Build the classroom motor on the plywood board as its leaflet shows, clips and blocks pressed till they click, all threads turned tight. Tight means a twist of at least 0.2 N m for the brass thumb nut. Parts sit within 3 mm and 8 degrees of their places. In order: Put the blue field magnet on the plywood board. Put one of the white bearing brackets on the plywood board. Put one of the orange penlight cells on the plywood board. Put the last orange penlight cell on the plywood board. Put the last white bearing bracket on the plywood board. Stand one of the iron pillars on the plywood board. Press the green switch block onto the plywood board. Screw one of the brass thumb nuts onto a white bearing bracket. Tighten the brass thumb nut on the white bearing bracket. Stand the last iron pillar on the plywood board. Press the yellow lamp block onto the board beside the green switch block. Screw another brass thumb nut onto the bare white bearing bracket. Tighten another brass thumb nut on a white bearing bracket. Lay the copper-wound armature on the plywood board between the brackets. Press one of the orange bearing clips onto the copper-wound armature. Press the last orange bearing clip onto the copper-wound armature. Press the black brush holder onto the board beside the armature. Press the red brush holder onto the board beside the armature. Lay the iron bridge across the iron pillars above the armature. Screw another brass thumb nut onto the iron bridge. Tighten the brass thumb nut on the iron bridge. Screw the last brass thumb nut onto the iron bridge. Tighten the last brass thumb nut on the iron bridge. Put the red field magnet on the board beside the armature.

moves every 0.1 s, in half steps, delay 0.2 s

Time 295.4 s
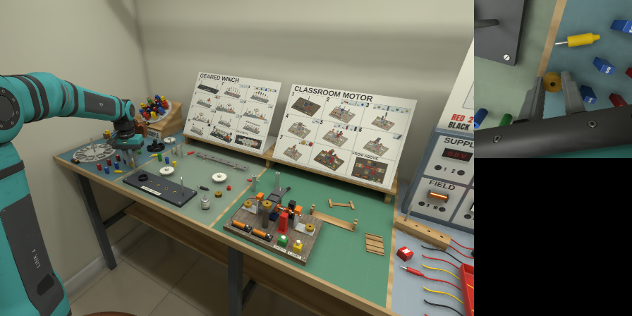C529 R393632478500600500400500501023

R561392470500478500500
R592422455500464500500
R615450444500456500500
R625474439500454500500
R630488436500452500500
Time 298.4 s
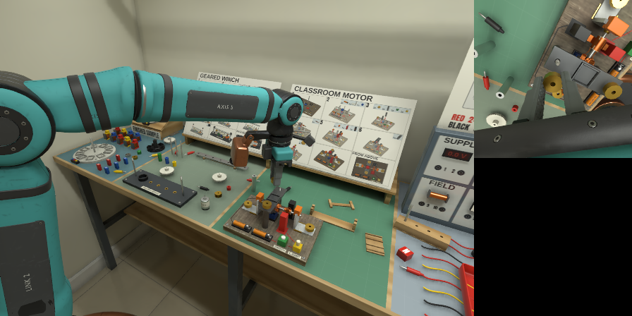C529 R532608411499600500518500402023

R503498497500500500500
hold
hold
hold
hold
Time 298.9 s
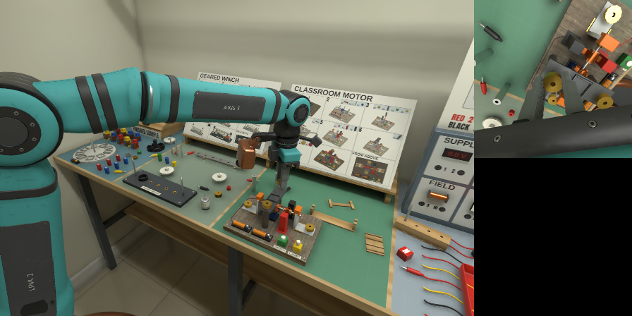C529 R535608409500600500519500402023

R496496501
R494496500
hold
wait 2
R497500497
R497504497
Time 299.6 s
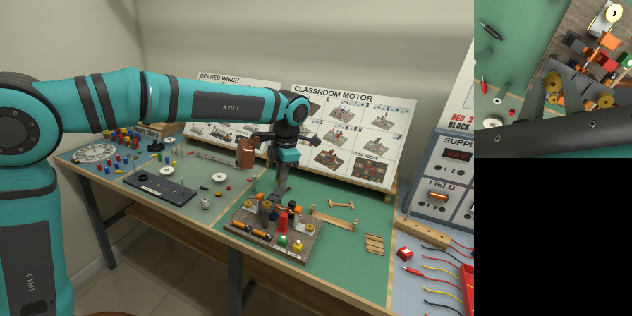C529 R535608410500600500519500402023

R497510497
R497516497
R497520497
R499518498
R499512498
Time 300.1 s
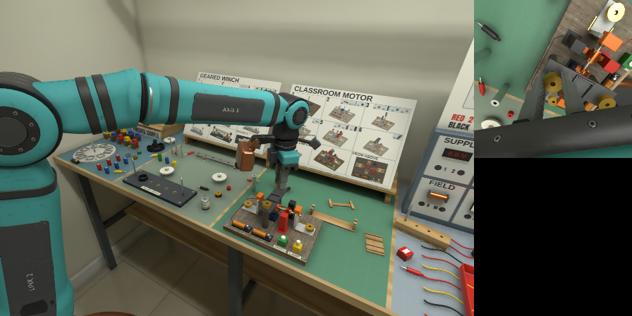C529 R535610409500600500519500402023

hold
R497502497
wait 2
R497502497500546500500
R497502497500592500500
R497502497500630500500
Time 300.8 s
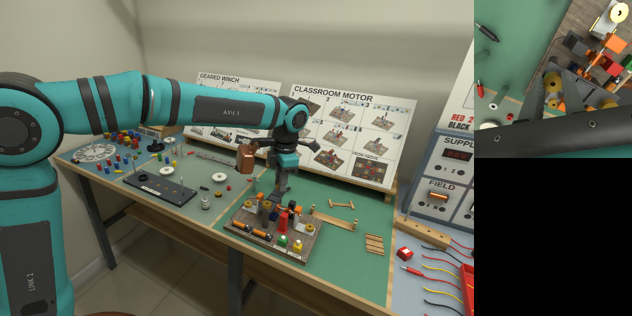C529 R535612409500600500519500402023

R497502497500642500500
R497502497500646500500
R497502497500648500500
R497502497500648500500
R497502497500648500500
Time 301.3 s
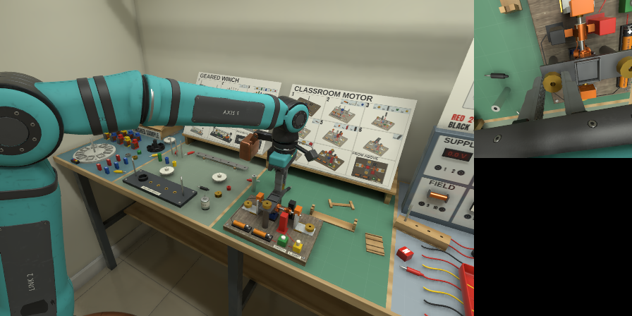C529 R535612409500600500443500418023

R497502497500646500500
R497502497500646500500
R497502497500646500500
R497502497500648500500
R495502497500648500500
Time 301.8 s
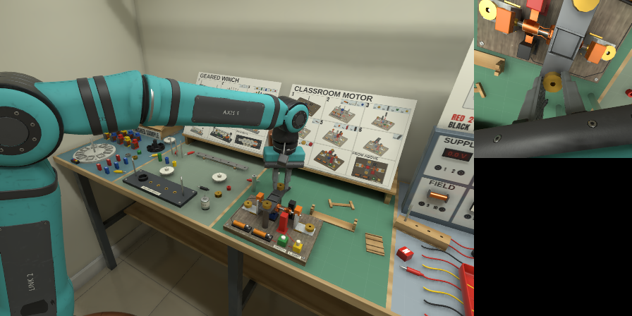C529 R535612410500600500400500508023

R495502497500648500500
R495502497500646500500
R495502497500646500500
R495502497500648500500
R495502497500648502500
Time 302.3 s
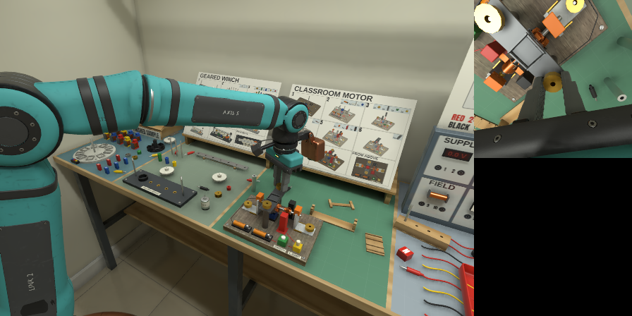C529 R535612409500600500457500590023

R495502497500648502500
R495502497500646502500
R495502497500646502500
R495502497500648502500
R495502497500648502500
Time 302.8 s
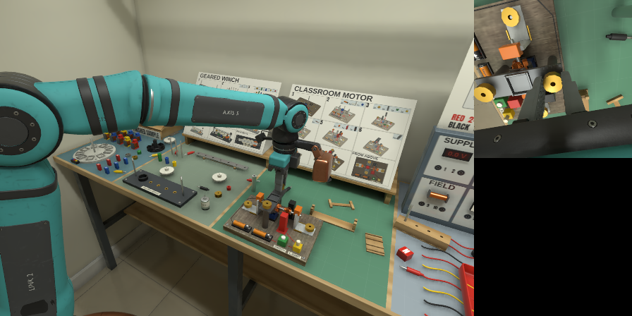C529 R535612409501600500557500582023

R495502497500648502500
R497502497500646500500
R497502497502640500500
R497502497502600500500
R497502497500556500500
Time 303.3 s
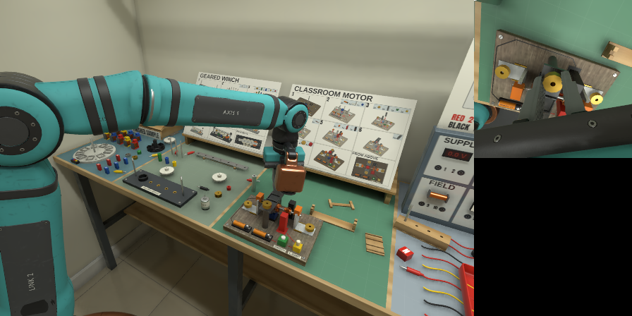C529 R535612409500600500600500492023

hold
hold
hold
hold
R497502497500500502510
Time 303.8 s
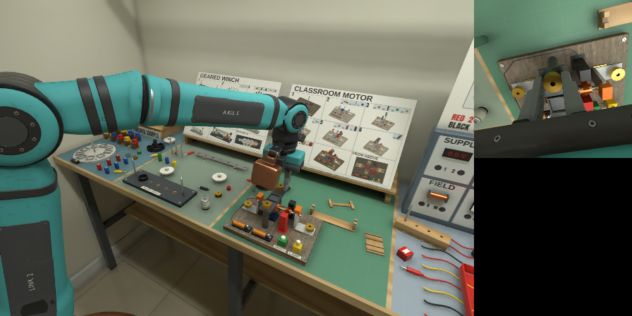C529 R535612409500600500587500450023

R497502497500500502509
hold
R496496499
R496496499500476500500
R496496499500432498500
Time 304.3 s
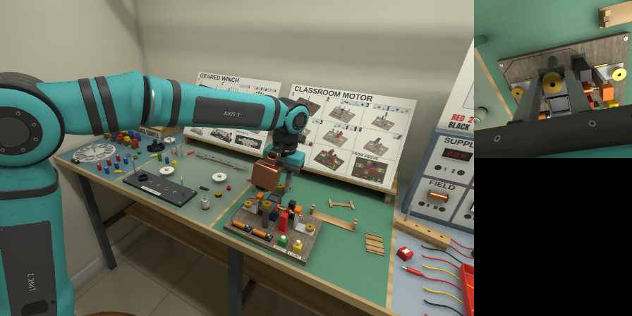C529 R535613409499600500587500450032

R498496500500390498500
R498496500500364500500
R498498500500356500500
R499498498500354500500
R499498498500354500500
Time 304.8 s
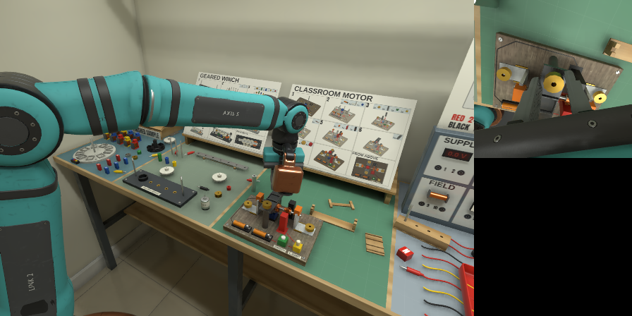C529 R535612409500600500600500508032

R499496498500354498500
R498496500500354498500
R496496499502354500500
R496496499500354500500
R499498498500354500500
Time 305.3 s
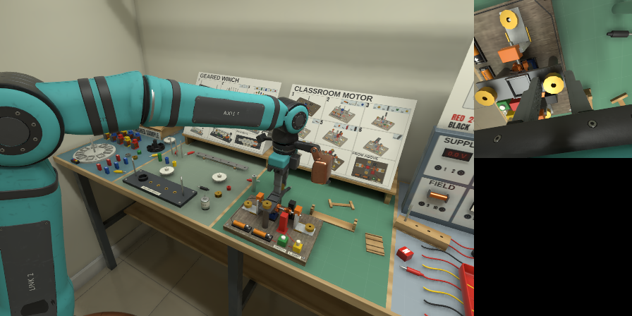C529 R535612409500600499543500590032

R499498498500356498500
R499498498502356500500
R498496500502354500500
R498496500502354500500
R498496500500354500500
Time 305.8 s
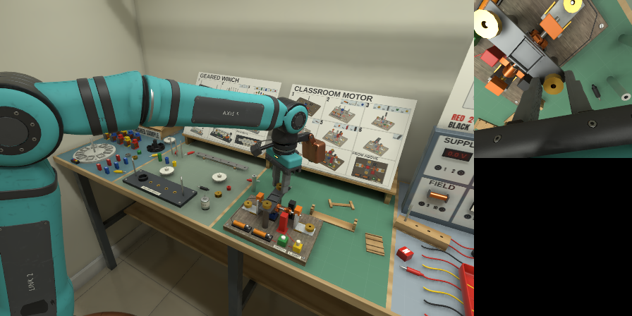C529 R535613409500600499453501588032

R497496497500354500500
R497498497500354500500
R499498498500354500500
R498498500500354500500
R498498500500354500500
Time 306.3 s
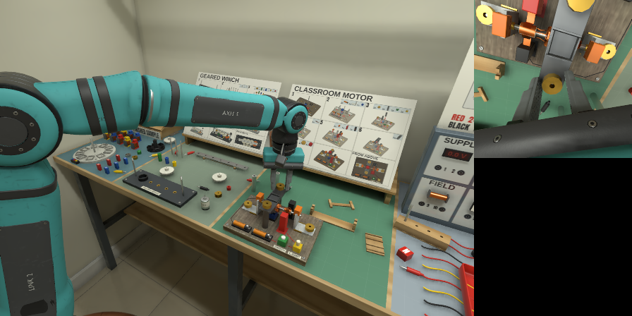C529 R535612409500600500400500492032

R498498500500356502500
R498496500500356502500
R498496500500354500500
R498496500500354500500
R497496497500378500500
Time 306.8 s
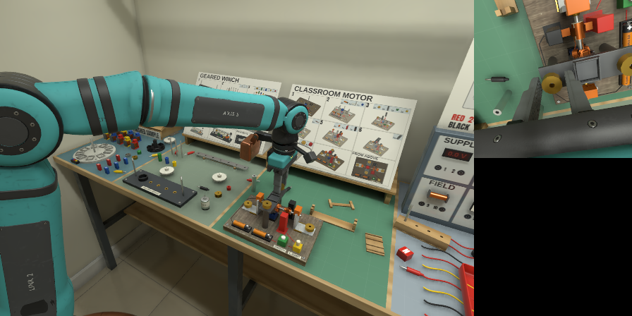C529 R535613409500600500456500410032

R499498498500424500500
hold
hold
hold
hold
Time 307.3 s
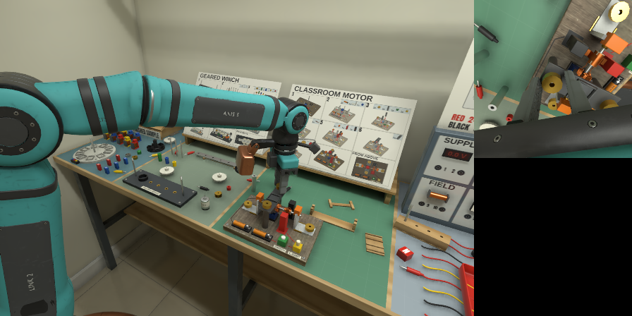C529 R535613409500600500519501402032

R496496499500500500468
hold
hold
hold
R499496498500508500500
R499496498500546500500
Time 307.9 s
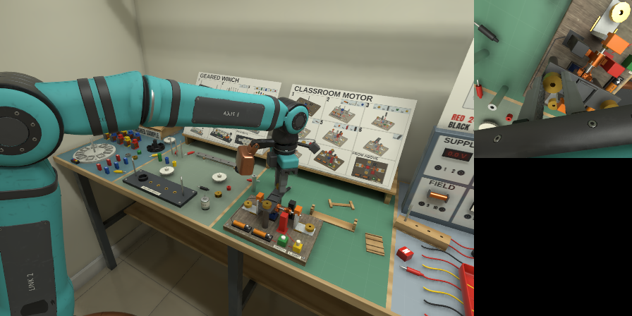C529 R535613409500600500520500402023

R499496498500592500500
R499496498500626500500
R497496497500642500500
R497496497500646500500
R497496497500646500500
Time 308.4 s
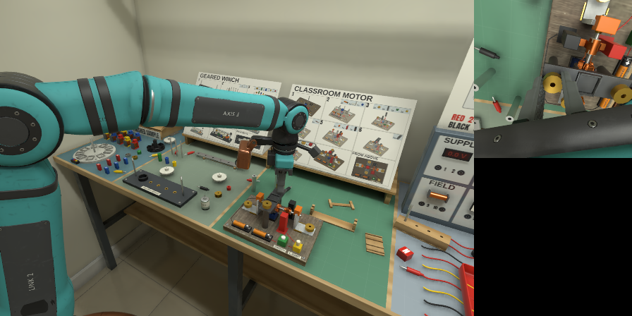C529 R535613409500600500480500402023

R497496495500646500500
R497496495500648500500
R497496495500648500500
R497496495500648500500
R497496495500646500500
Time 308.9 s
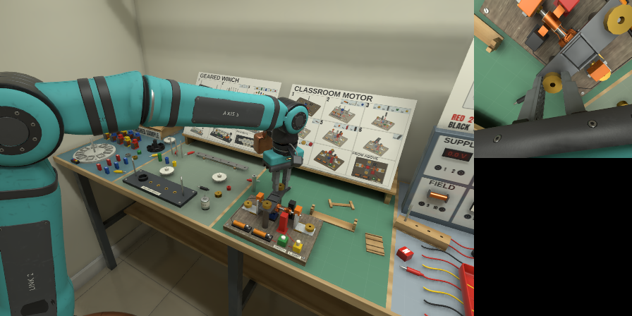C529 R535613410500600500406500467023

R495496495500646500500
R495496495500648500500
R495496495500648500500
R495496495500648500500
R495496497500648500500
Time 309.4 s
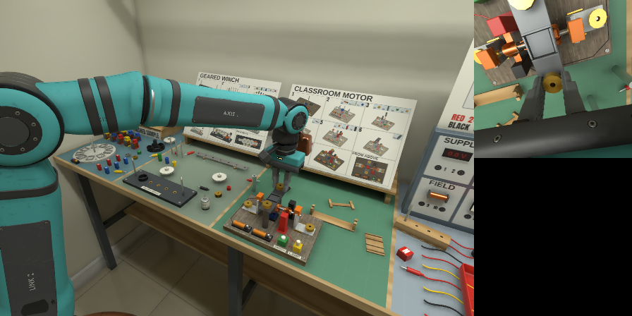C529 R535613410500600500424500565023

R495496497500648500500
R495496497500646500500
R495496497500646500500
R495496497500646500500
R495496497500648500500
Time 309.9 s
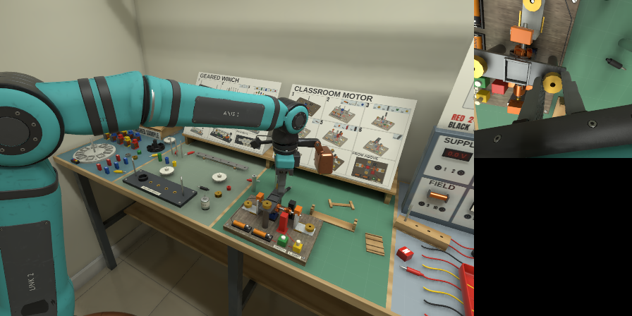C529 R535613409501600500519500598023

R494496499500648500500
R494496499502648500500
R494496499502646500500
R494496499502646500500
R496496499500640500500
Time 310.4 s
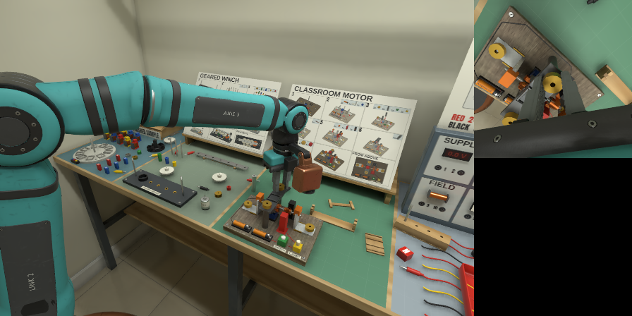C529 R535613409500600499590500543023

R496496499500602502500
hold
hold
R496496499500506500500
hold
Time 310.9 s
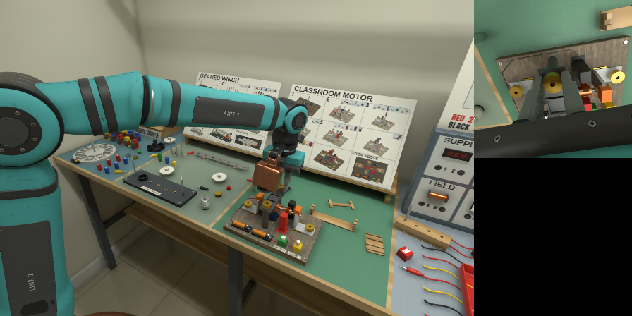C529 R535613409500600500588500452023

hold
hold
R496496499500500500510
R496496499500500500509
hold
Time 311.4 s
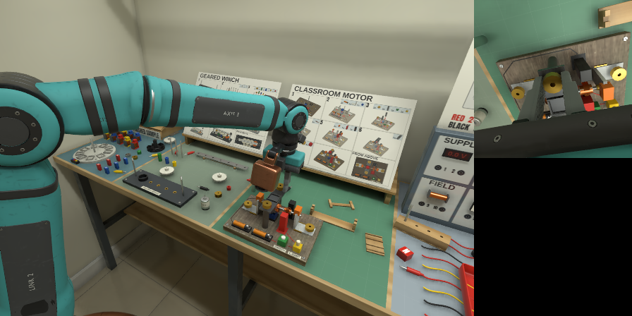C529 R535613409500600500586500450025

hold
R499498498500474500500
R499498498500430500500
R499498498500388500500
R498498500500366500500
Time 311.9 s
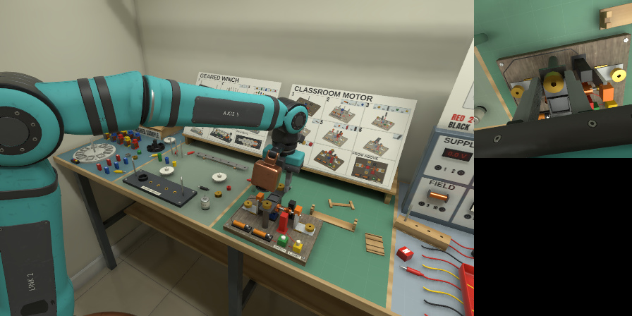C529 R535613409500600500588500452032

R498496500500358500500
R498496500500356500500
R498496500500354500500
R499496498500354500500
R497496497502354499500
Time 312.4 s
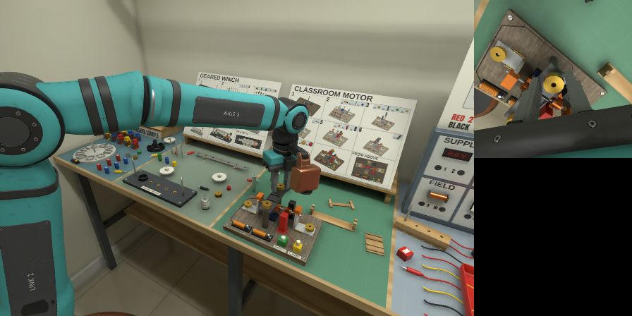C529 R535613409500600499588501547032

R497498497502354499500
R496498499502354499500
R498498500500354500500
R498496500500354500500
R499496498500354500500
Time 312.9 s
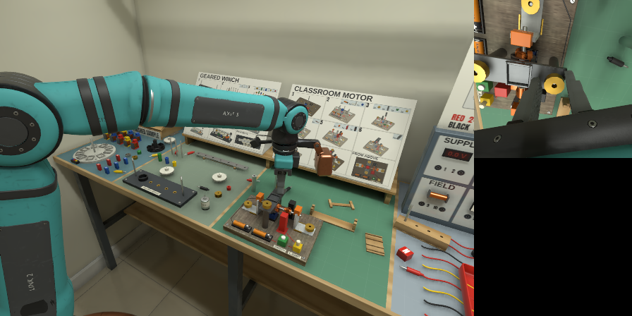C529 R535613409500600500503500600032

R499496498500354500500
R499498498502354500500
R498498500502354500500
R498498500502354500500
R498496500500354500500
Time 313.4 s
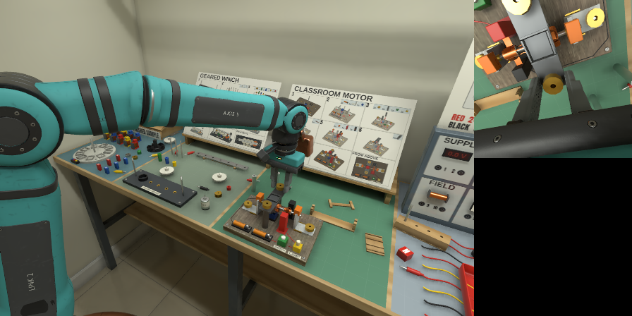C529 R535613409500600500415500552032

R498496500500356500500
R498496500500356500500
R497498497500354500500
R497498497500354500500
R499498498500354500500
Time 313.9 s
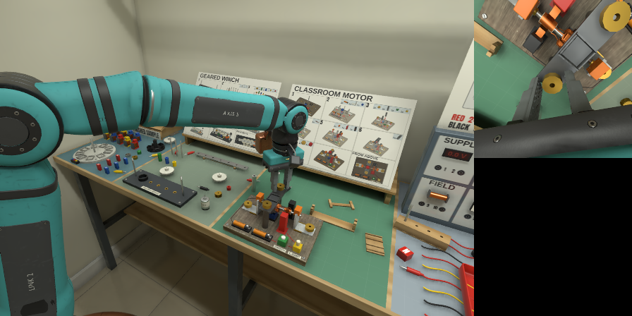C529 R535613409500600500412500453032

R498496500500354500500
R498496500500354500500
R498496500500380500500
R498498500500424500500
hold
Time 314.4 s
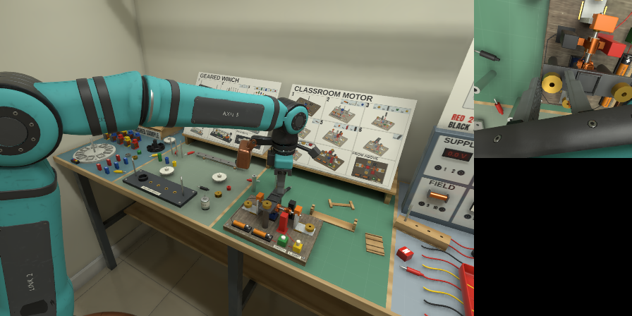C529 R535613409500600501496501400032

hold
hold
hold
R497496497500500500468
hold
hold
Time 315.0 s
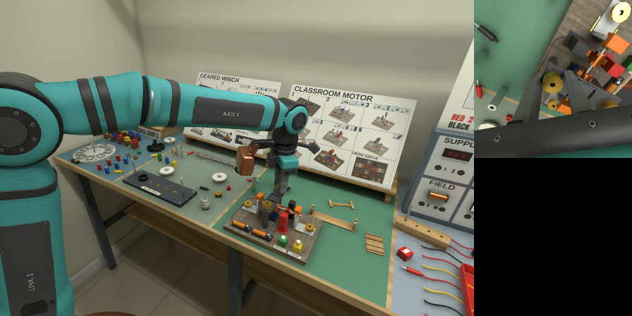C529 R535613409500600500520500402032

hold
R499496498500508500500
R499496498500546500500
R499496498500592500500
R499496498500626500500
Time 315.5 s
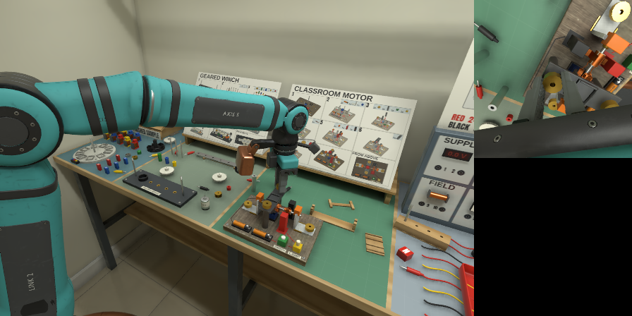C529 R535613409500600500517500402023

R499496498500642500500
R499496498500646500500
R497496497500648500500
R497496495500648500500
R497496495500648500500
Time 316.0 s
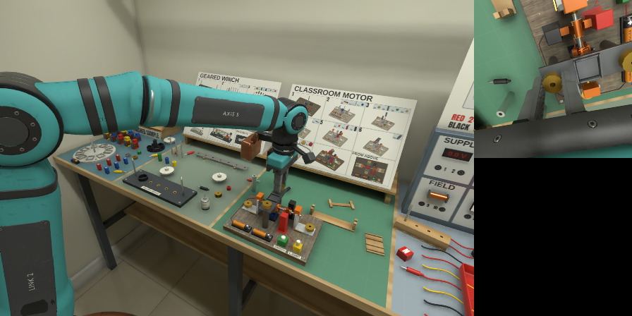C529 R535613410500600500434500424023

R497496495500646500500
R497496495500646500500
R497496495500646500500
R495496495500648500500
R495496495500648500500
